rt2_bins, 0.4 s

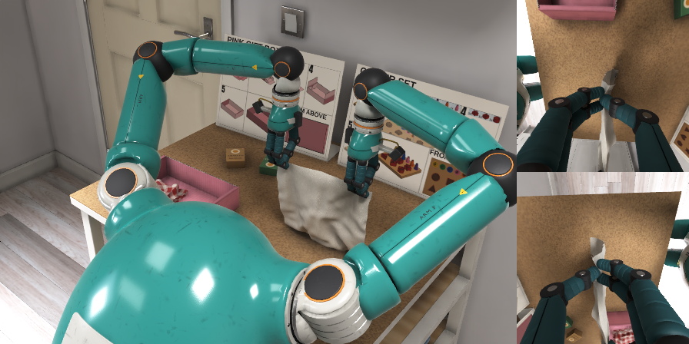R 444 -82 214, 0 0 -100, -100 1 0, 0, tips 0 -12 143, 12 -1 144, -12 -2 145. L 442 119 211, -1 0 -100, 100 -1 -1, 0, tips 0 4 142, 12 -6 145, -12 -6 145. Base. Camera -496 -550 897, 67 53 -53, 62 -78 0

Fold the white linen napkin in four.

0 108 128 110 128 128 128 255 128 128 128 128 128 128 128 128 128 108 127 110 127 129 128 255 128 128 128 128 128 128 128 128 128 128 128 128
